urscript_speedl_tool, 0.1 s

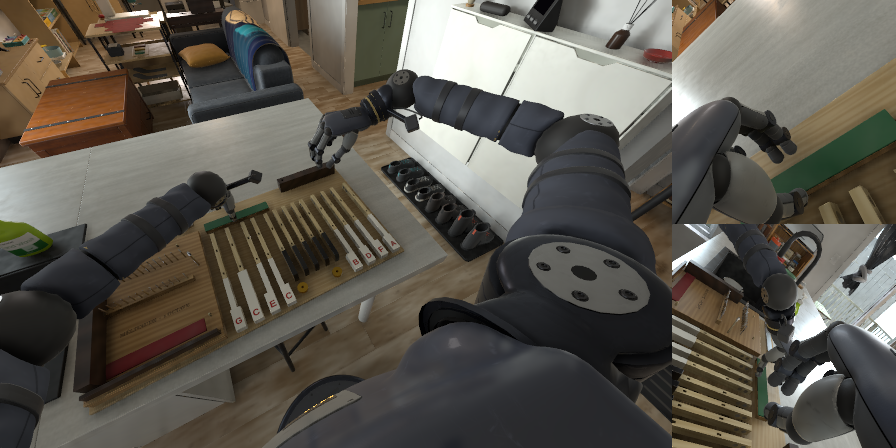R -26 367 471, -41 90 -13, -86 -43 -28, 13, tips 15 33 125, 24 61 125, 7 61 125, -10 41 66, -22 39 60. L -303 545 470, -2 100 3, 49 4 -87, 32, tips 15 -23 125, 24 -70 125, 6 -70 126, -10 -40 66, -22 -39 60. Base. Camera 1500, 0 79 62, 100 0 0

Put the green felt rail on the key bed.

speedl(in_tool([0.000, 0.000, 0.000, 0.00, 0.00, 0.00]), a=5) # right
rq_move(221) # right
set_thumb([0.000, 0.000, 0.000]) # right
set_index([0.000, 0.000, 0.000]) # right
set_middle([0.000, 0.000, 0.000]) # right
set_ring([0.000, 0.000, 0.000]) # right
set_little([0.000, 0.000, 0.000]) # right
speedl(in_tool([0.006, 0.000, 0.033, 0.00, 0.00, 0.00]), a=5) # left
rq_move(171) # left
set_thumb([0.000, 0.000, 0.000]) # left
set_index([0.000, 0.000, 0.000]) # left
set_middle([0.000, 0.000, 0.000]) # left
set_ring([0.000, 0.000, 0.000]) # left
set_little([0.000, 0.000, 0.000]) # left
set_base([0.000, 0.000, 0.00])
